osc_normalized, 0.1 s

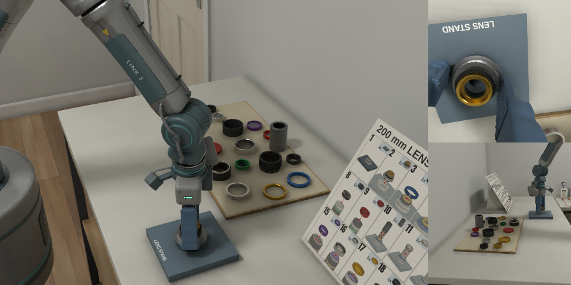R 450 -263 50, 4 9 -99, 39 91 10, 63. Base. Camera 172 -1038 757, 33 78 -53, 92 -40 0

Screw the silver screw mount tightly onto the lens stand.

[-0.039, -0.003, 0.004, 0.000, -0.003, 0.335, -0.40, 0.000, 0.000, 0.000]
